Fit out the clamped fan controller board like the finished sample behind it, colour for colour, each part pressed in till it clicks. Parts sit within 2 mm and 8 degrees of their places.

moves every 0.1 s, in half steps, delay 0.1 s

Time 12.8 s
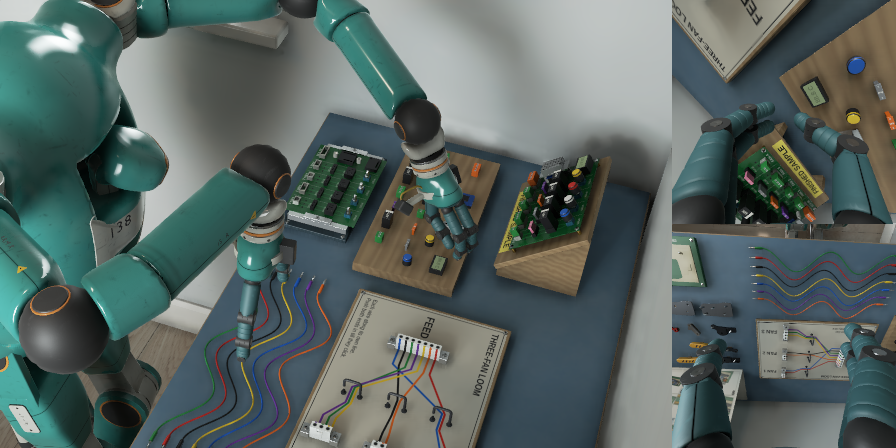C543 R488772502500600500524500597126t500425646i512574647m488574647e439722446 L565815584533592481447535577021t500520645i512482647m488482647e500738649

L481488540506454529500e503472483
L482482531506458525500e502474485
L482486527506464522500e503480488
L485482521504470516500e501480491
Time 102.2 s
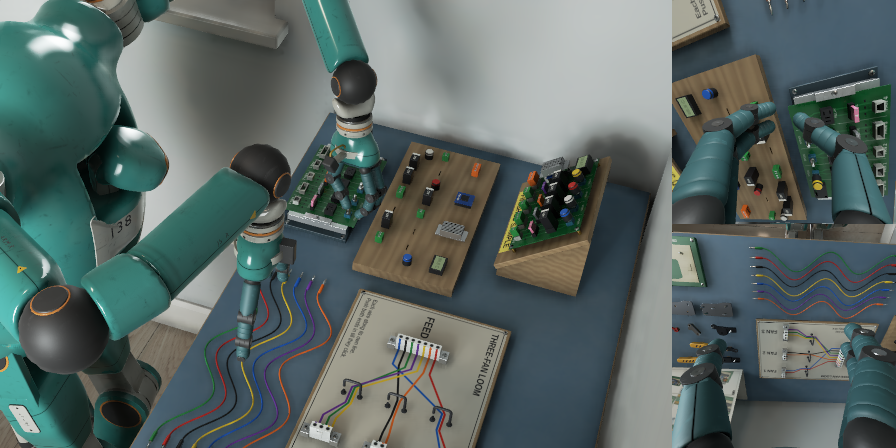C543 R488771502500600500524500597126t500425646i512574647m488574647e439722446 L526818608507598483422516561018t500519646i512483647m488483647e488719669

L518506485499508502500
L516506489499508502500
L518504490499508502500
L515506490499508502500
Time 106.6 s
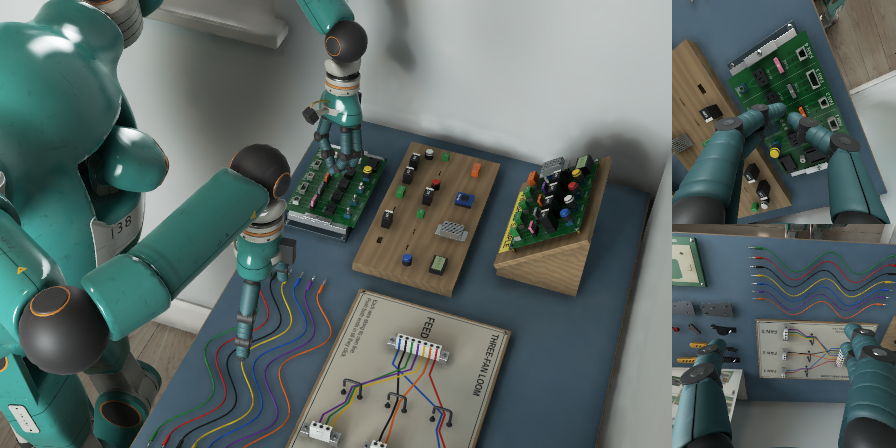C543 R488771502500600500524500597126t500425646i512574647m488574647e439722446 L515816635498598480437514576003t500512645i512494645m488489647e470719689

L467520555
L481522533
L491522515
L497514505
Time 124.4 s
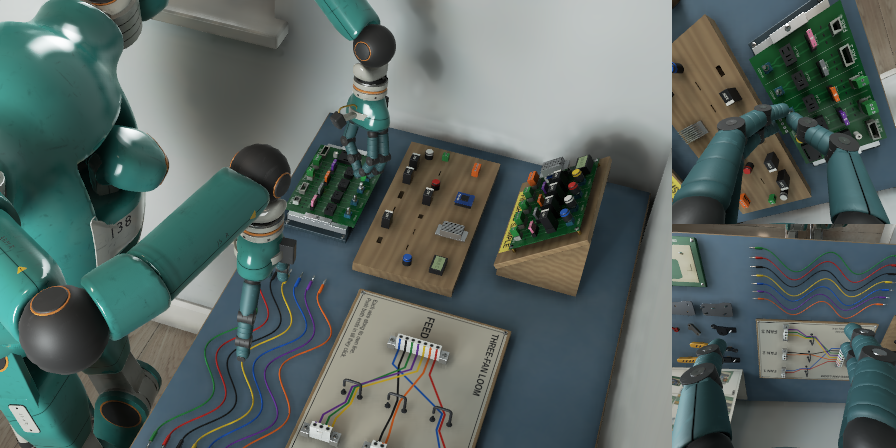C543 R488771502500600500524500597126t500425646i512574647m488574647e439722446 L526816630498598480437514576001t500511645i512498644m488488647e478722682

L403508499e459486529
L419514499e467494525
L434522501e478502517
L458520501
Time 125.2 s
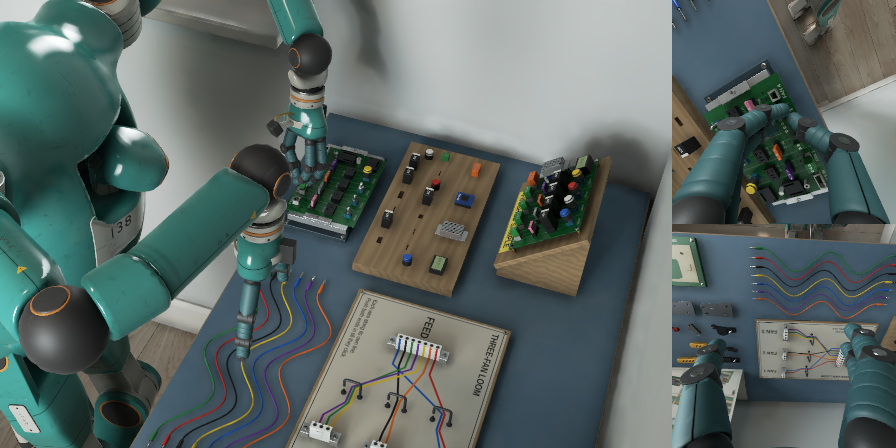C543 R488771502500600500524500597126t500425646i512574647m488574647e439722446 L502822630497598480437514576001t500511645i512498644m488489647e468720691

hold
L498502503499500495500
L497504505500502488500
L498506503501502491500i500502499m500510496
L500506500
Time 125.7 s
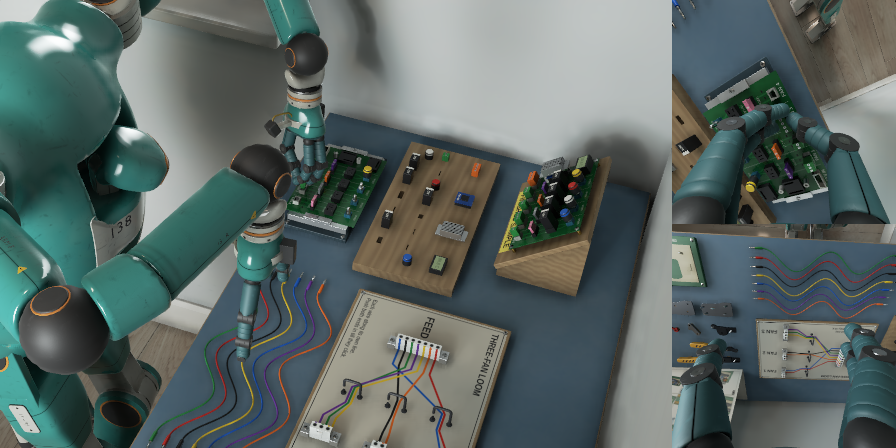C543 R488771502500600500524500597126t500425646i512574647m488574647e439722446 L502822631501598480438516577001t500511645i512498644m488489647e466720692

L500508500
L500510500
L500508500
L500506500
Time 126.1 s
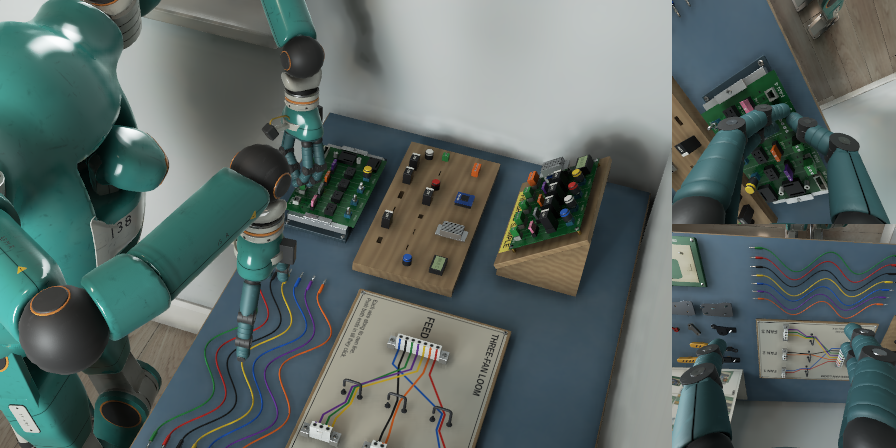C543 R488771502500600500524500597126t500425646i512574647m488574647e439722446 L502824631503598480438517577001t500511645i512498644m488489647e467721691

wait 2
Lt500493497i500502499m500511496
L500500500t500494498m500508497
Lt500498499i500501500m500503499
Lt500501500i500499500m500499500
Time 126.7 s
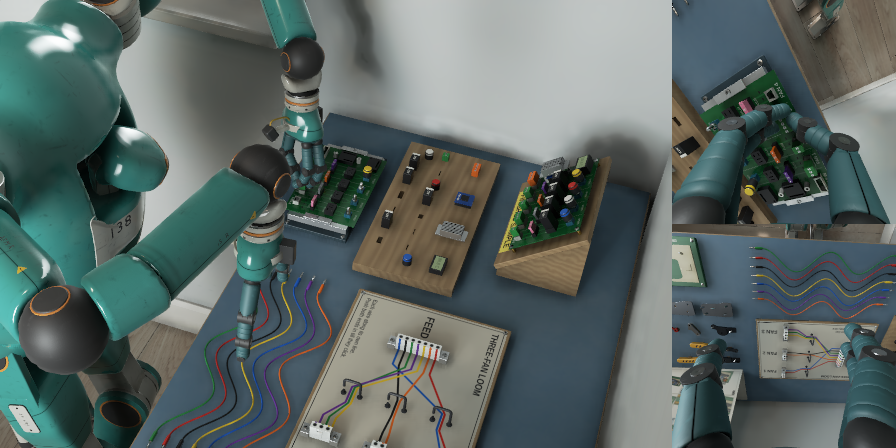C543 R488771502500600500524500597126t500425646i512574647m488574647e439722446 L502824631503598480438517577000t500511645i512498644m488489647e467721691

Lt500502500i500497500m500498500
Lt500503500i500496500m500497500
Lt500504500i500495500m500496500
hold
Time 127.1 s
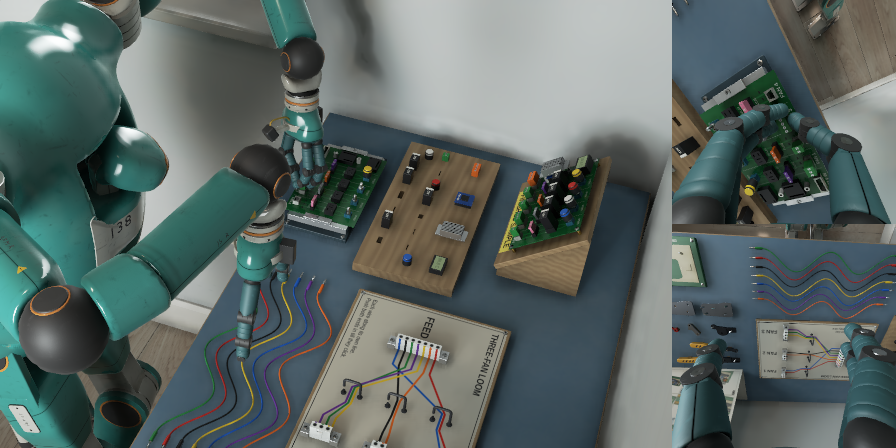C543 R488771502500600500524500597126t500425646i512574647m488574647e439722446 L502824631503598480438517577005t500514645i512496644m488486647e467721691

Lt500501500i500493501m500498500
L500498500t500501500i500493502
L499490502i500493502m500501499
L500482500t500497501i500500502m500505500
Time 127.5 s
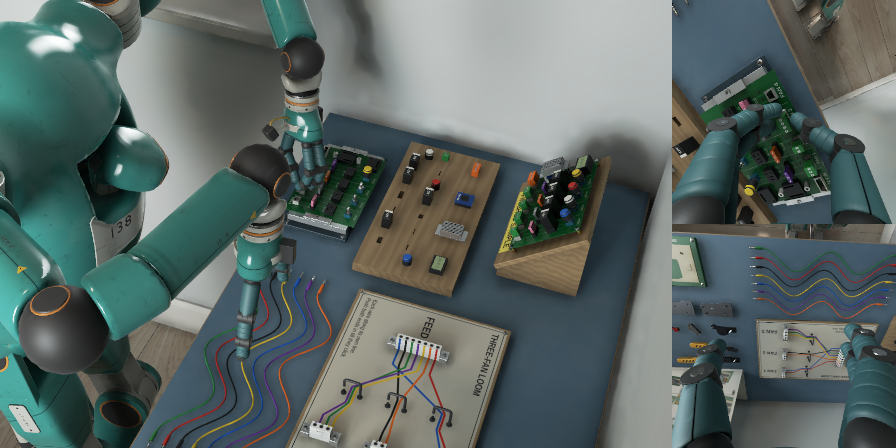C543 R488771502500600500524500597126t500425646i512574647m488574647e439722446 L502824631503598480438517577012t500516645i512489645m488484647e467721691

L504482500510498499500m500506500
L510486499521496501500t500496501m500505500
L511492497523498500500t500495500i500505500m500506500
L511498497521498501500t500494500i500505500m500506500
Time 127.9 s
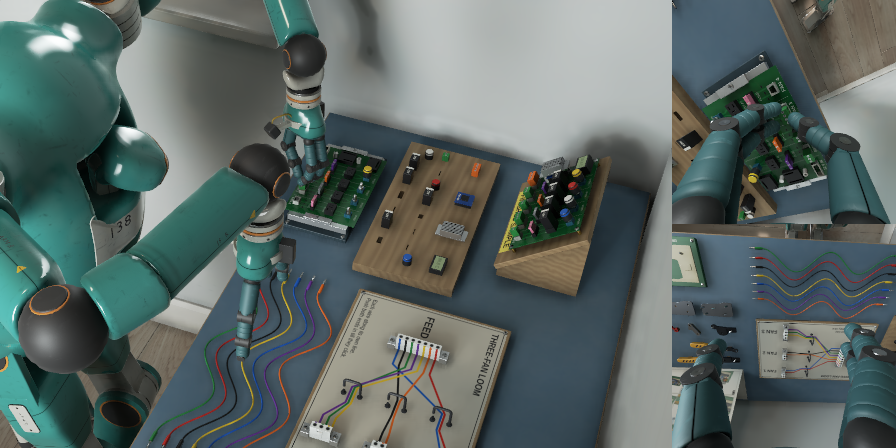C543 R488771502500600500524500597126t500425646i512574647m488574647e439722446 L503820631503599489437510577006t500513646i512489647m488489647e468720690

L505502499513498501500t500494500i500505500m500506500
L502506501t500498499i500501499m500502499
L499510502t500495497i500504498m500505498
L499512502t500491496i500507497m500507497
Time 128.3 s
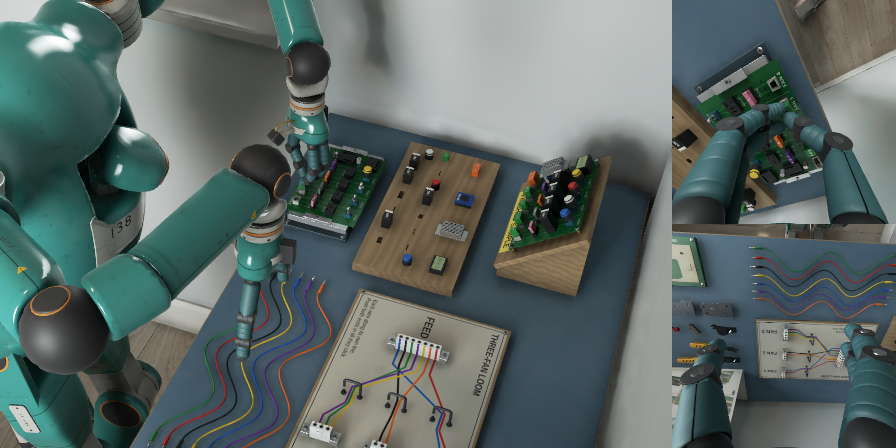C543 R488771502500600500524500597126t500425646i512574647m488574647e439722446 L504821631503600497436504577000t500507645i512494646m488494647e473720687

L498514503t500489496i500509497m500508497
L498518503m500507497
L499522502
L498526503
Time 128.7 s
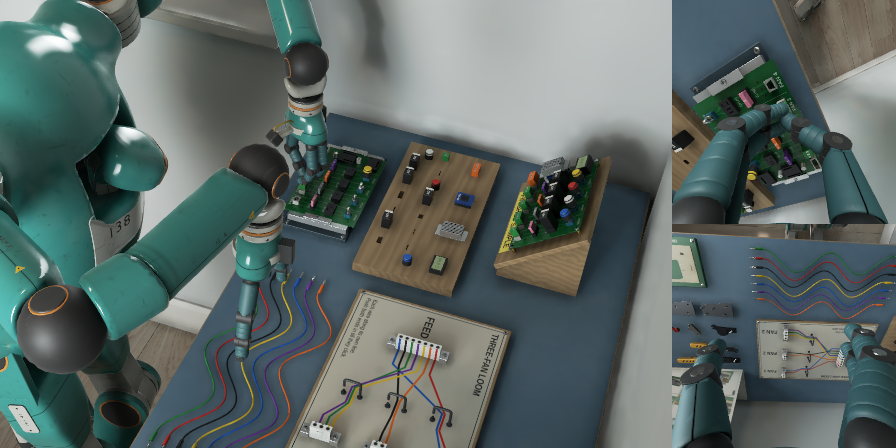C543 R487771502500600500524500597126t500425646i512574647m488574647e439722446 L503822632503600498436504577000t500504644i512497645m488496646e473720687

L498530503
L498530503i500506498
L498532503
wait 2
L498518503
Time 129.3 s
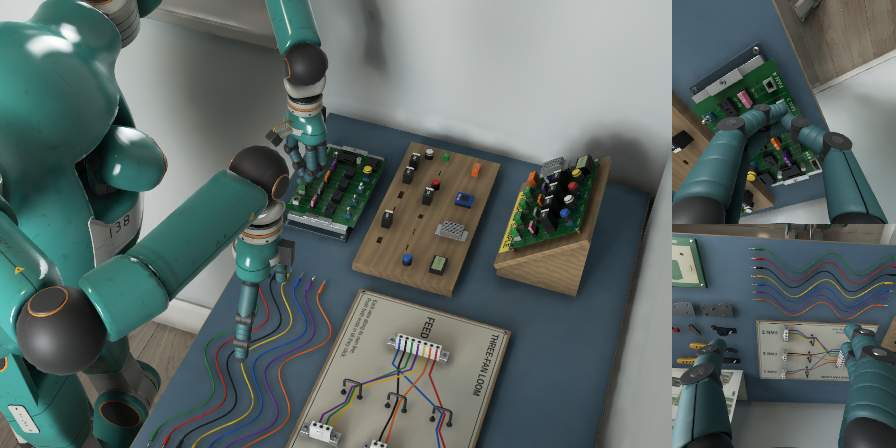C543 R487772502500600500524500597126t500425646i512574647m488574647e439722446 L503822632503600497436504577000t500503643i512496645m488496646e473720687

L502504501t500493497
L512490491500492500500t500499499i500501499m500502498e508490491
L528478472499484497500t500509501i500492501m500493500
L549478448498478499500t500515502i500486501m500486501
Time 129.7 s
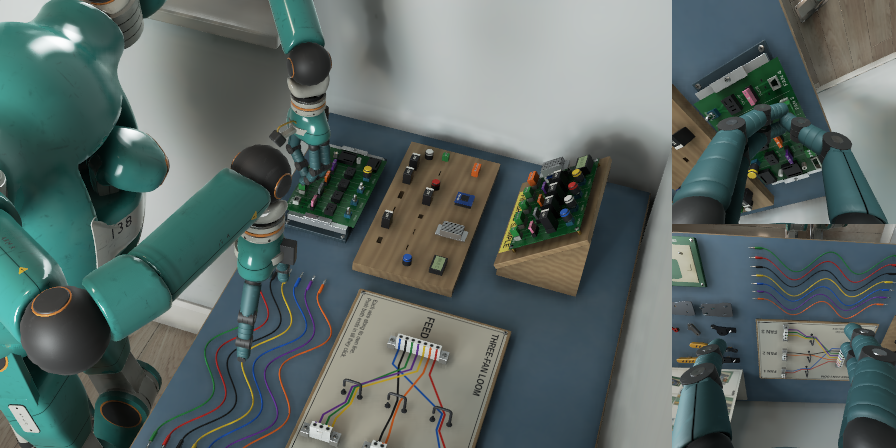C543 R488771502500600500524500597126t500425646i512574647m488574647e440722446 L505820630503600497433504574000t500504644i512496645m488496646e473720686

L566488432500476500500t500514501i500486501m500486501
L577494425500476500500t500509501i500491501
L579496421500478500500t500504500e562508423
L578500423500480500500e557510420
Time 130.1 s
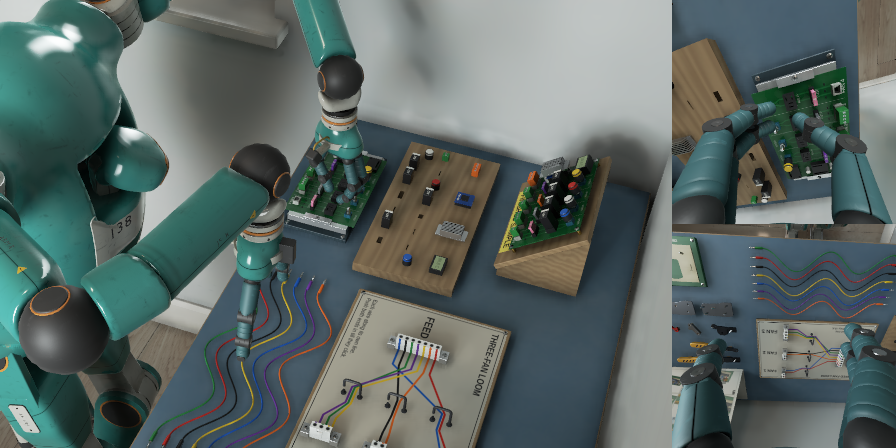C543 R488771502500600500524500597126t500425646i512574647m488574647e439722446 L520817616503600497421504561019t500518645i512483647m488483646e484720675

L578502423500480500500e552518417
L575506424499478497500e543524419
L574510425499478497500e538528416
L564516435498478499500e530530422
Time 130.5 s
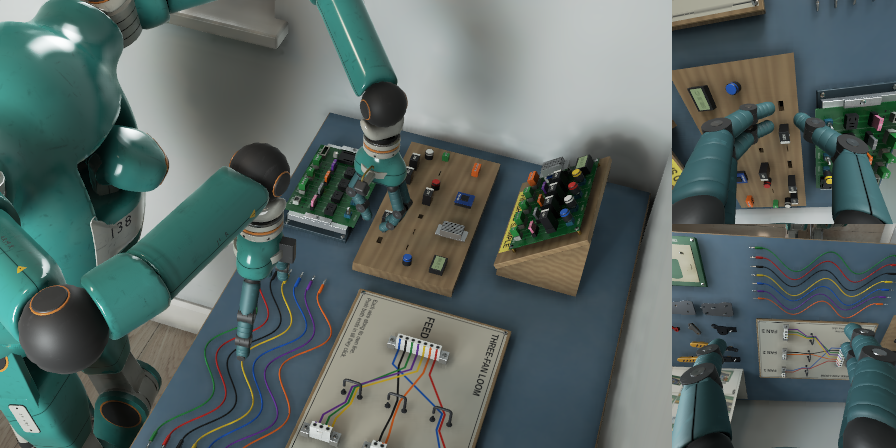C543 R488771502500600500524500597126t500425646i512574647m488574647e439721446 L536818599504600498412505548020t500519645i512482647m488481646e496724657

L555516447498480499500e524528433
L538518464499484497500
L521522480501488498500
L510512492501492498500
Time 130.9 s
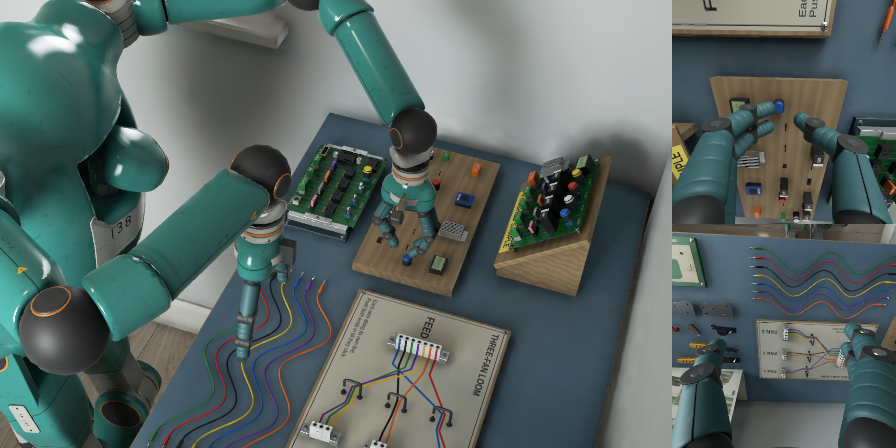C543 R488771502500600500524500597126t500425646i512574647m488574647e439722446 L546821588504600498407505535020t500519645i512482647m488481646e501730642

hold
L500502500498500499500
hold
hold
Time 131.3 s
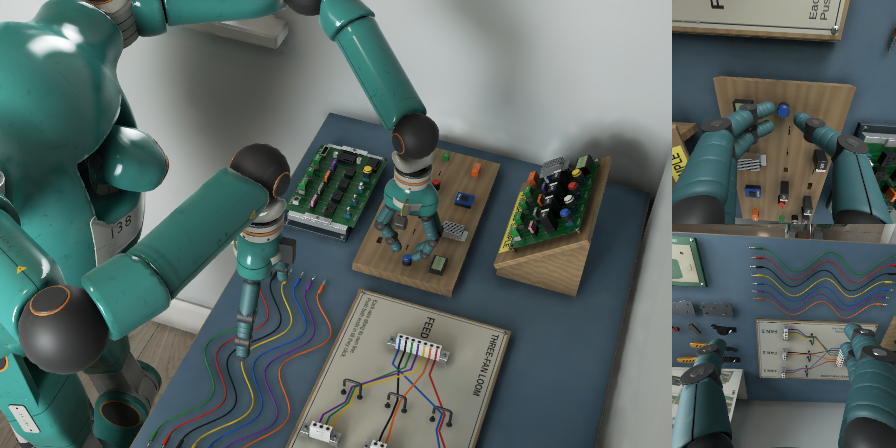C543 R488771502500600500524500597126t500425646i512574647m488574647e439722446 L547822588505600498406505533020t500519645i512482647m488481646e502731640

L500512500
L500524500
L497526501
L497518501t500496500i500505500m500504500
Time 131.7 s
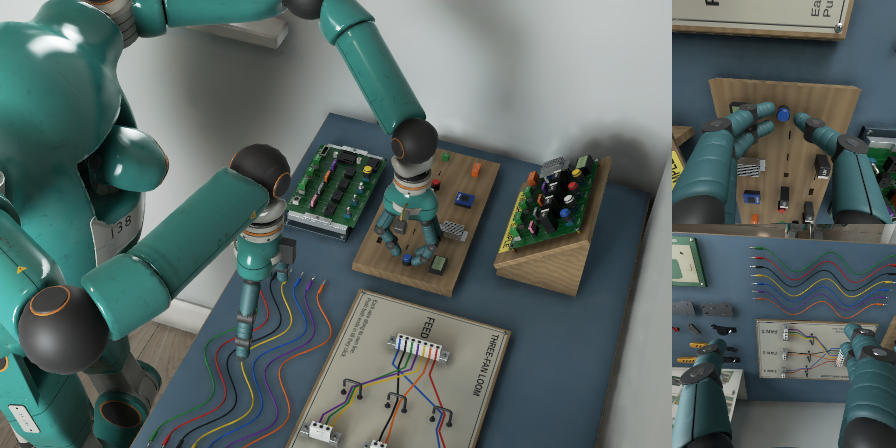C543 R488771502500600500524500597126t500425646i512574647m488574647e439722446 L547826588505600498406505533020t500519645i512482647m488481646e502733640

L500508500t500495500m500505500
Li500506500
Lt500495500i500506500m500505500
Lt500495500i500506500m500505500
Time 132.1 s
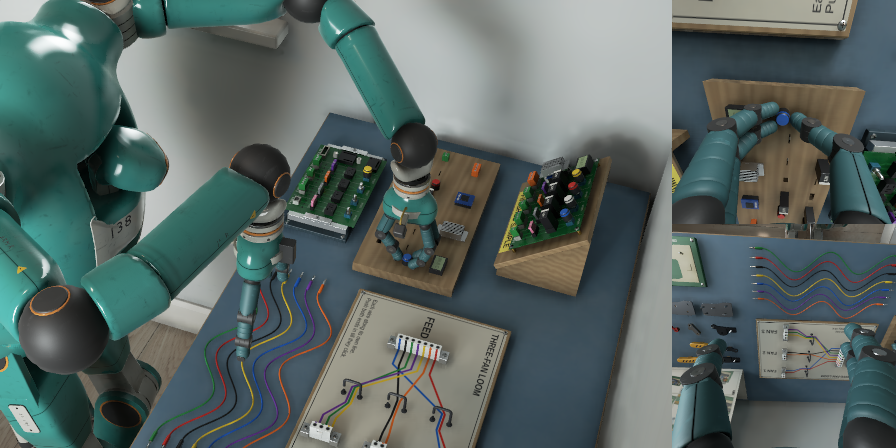C543 R488771502500600500524500597126t500425646i512574647m488574647e439722446 L547827588505600498406505533011t500515645i512487647m488486646e502734640

Lt500500501i500501499m500505500
Lt500501500m500505500
Li500500499m500505500
Lm500502500
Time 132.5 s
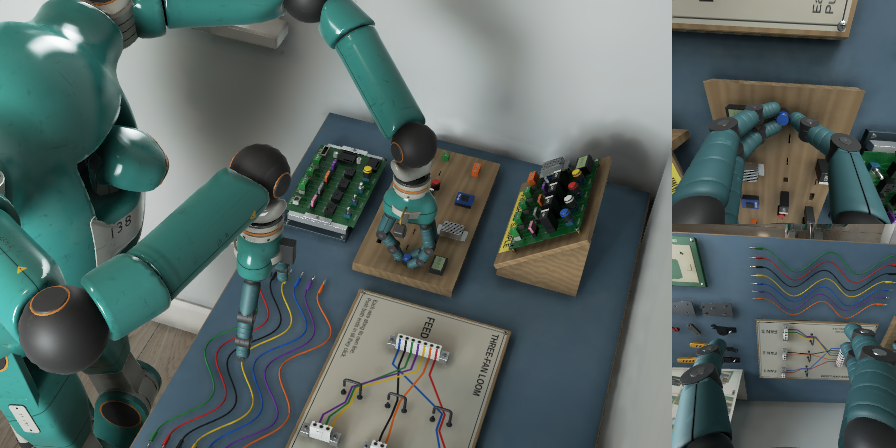C543 R488771502500600500524500597126t500425646i512574647m488574647e439722446 L547827588505600498406505533008t500514646i512488647m488491647e502734640

Lt500494498i500504499m500502499
Lt500490497i500507498m500504498
L499496502
L495488504m500505498
